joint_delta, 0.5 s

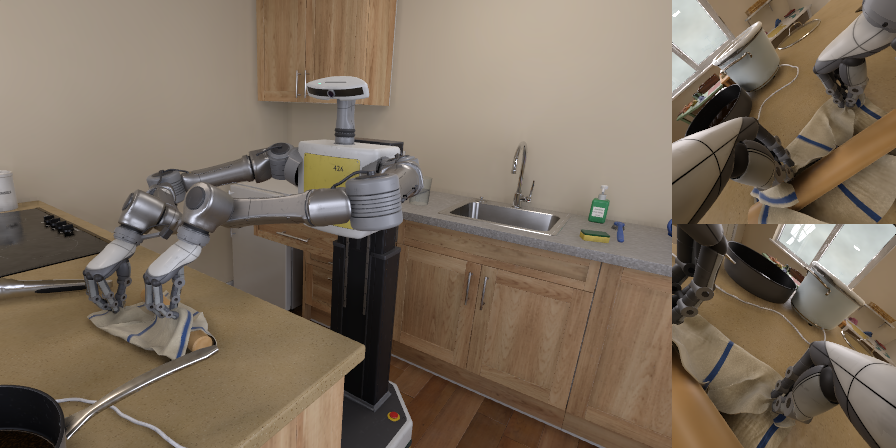R joints 65 48 -66 102 45 -69 64, 735 -145 943, 0 0 -100, 99 13 0, 0, tips 17 41 135, 26 53 135, 6 53 136, -11 51 131. L joints 85 41 -83 103 61 -70 77, 690 29 981, -12 2 -99, -98 16 13, 0, tips 19 -52 134, 25 -64 136, 7 -64 134, -11 -59 132. Torso joints 712. Base. Camera 1099 744 1400, -77 -57 -28, -60 80 4

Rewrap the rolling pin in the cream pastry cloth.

R505502503500506496497500t504531486i494483492m500491495r500500500 L501502501502489500507500t503476488i497519492m499504498r500501500 B500500500
